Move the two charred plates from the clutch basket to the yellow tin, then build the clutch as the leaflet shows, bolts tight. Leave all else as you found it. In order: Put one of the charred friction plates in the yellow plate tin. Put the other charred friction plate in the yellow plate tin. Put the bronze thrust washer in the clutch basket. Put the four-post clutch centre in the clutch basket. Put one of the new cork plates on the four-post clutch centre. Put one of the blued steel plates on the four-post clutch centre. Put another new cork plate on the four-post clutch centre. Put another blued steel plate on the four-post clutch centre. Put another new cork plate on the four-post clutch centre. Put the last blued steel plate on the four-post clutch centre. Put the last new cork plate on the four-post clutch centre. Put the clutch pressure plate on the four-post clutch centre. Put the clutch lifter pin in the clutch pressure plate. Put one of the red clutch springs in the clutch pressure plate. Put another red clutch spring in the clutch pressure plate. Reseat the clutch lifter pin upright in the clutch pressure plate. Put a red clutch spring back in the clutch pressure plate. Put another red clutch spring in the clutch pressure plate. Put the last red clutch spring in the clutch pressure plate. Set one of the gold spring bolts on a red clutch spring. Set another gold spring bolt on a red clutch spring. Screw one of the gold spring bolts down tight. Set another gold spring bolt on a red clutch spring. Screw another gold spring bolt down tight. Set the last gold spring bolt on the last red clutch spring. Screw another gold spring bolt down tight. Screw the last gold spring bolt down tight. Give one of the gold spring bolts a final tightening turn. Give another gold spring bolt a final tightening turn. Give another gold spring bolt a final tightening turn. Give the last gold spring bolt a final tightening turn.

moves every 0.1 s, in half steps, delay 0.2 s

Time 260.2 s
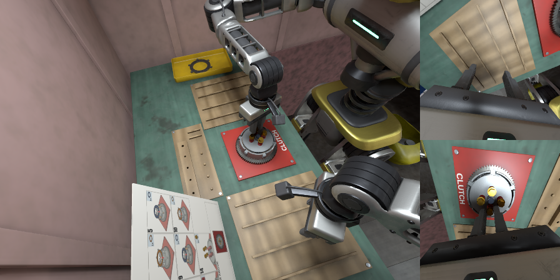C557 R524629341500600500420500439018e500571409 L544621271500600500545500589060e599554227

R500500500500390500500
R500500500500390500500
R500500500500390500500e497478497
R500500500500390500500
R500498500500390500500
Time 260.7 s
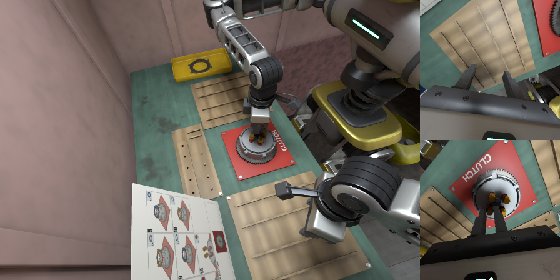C557 R524629341500600500507500400018e499567408 L544621271500600500545500589060e599554227

R500500500500390500500
R500500500501390498500
R500500500501390498500
R500500500498390499500
R500500500498390499500
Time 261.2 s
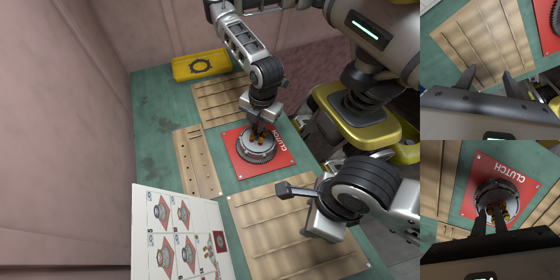C557 R524629341500600501590500456018e499564408 L544621271500600500545500589060e600554227

R500500500500390500500e499482496
R500500500500390500500
R500498500500390500500
R500500500500390500500
R500500500500388500500
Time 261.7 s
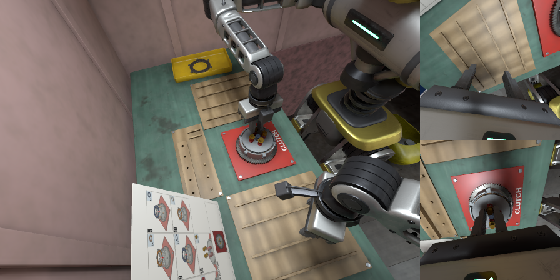C557 R524629341500600500584500554018e499561407 L544621271500600500545500589060e599554227

R500500500500388500500
R500500500501390498500
R500500500501390498500
R500500500500390500500
R500500500500390500500e499488498
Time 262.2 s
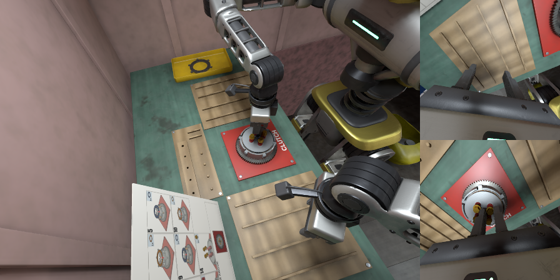C557 R524629341500600500495500600018e499559407 L544621271500600500545500589060e599554227

R500500500500392500500
R500500500500408500500
R500500500500428500500
R500498500500458500500
hold
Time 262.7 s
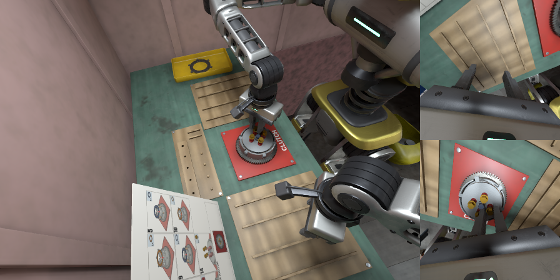C557 R524629341500600500416500555018e499557407 L544621271500600500545500589060e599553227

hold
R500500500500502500482
hold
hold
hold
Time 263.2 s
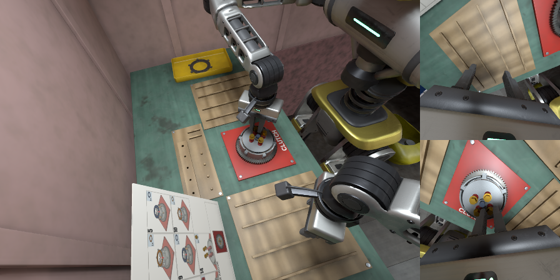C557 R524629341500600500411500545011e499557407 L544621271500600500545500589060e599553227

R500500500500506500500
R500500500500544500500
R500500500500584500500
R500500500500604500500
R500500500500608500500e499502502
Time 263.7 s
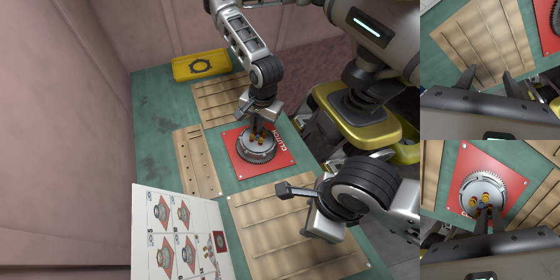C557 R524629341500600500429500571011e499558407 L544621271500600500545500589060e599553227

R500500500500606500500
R500500500500606500500
R500500500500608500500
R500500500500608500500
R500500500500606500500e500502500
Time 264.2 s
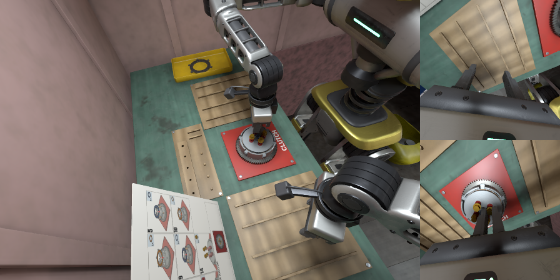C557 R524629341500600500522500597011e499560407 L544621271500600500545500589060e599553227

R500500500500606500500
R500500500502608501500
R500500500500608500500
R500502500500606500500
R500500500500606500500
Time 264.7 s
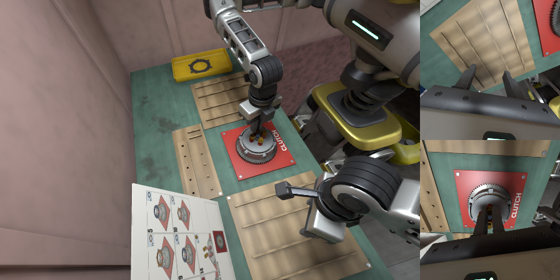C557 R524629341500600500597500524011e499561408 L544621271500600500545500589060e600554227

R500500500502608501500
R500500500502608501500
R500500500500606500500
R500502500500606500500
R498500499502608501500e501506498
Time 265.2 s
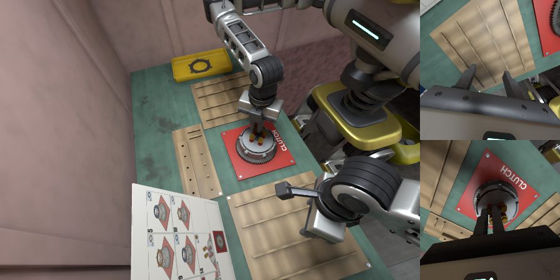C557 R524629341500600500579500438011e499565409 L544621271500600500545500589060e599554227

R498500499502608501500
R500502500500608500500
R500502500500606500500
R498500499500606500500
R498500499502608501500e500506500
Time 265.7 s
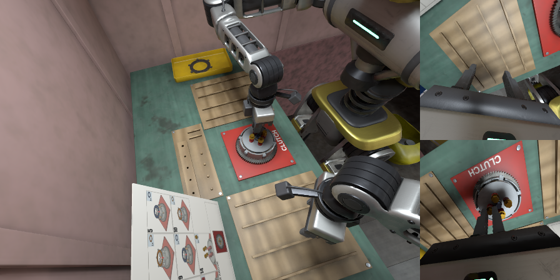C557 R524629341500600500490500401011e500568409 L544621271500600500545500589060e599554227

R500500500502608501500
R500502500500600500500
R500502500500562500500
hold
hold
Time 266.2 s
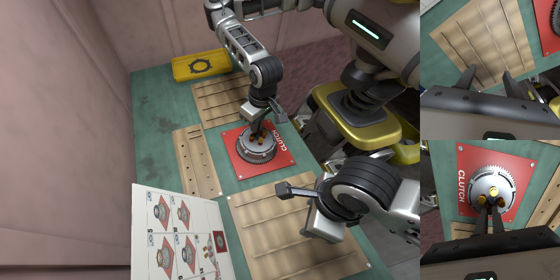C557 R524629341500600500417500444011e500571409 L544621271500600500545500589060e599554227

R500500500500500500500
hold
R500500500500500500510
R500500500500500500507
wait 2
R500500500500492500500
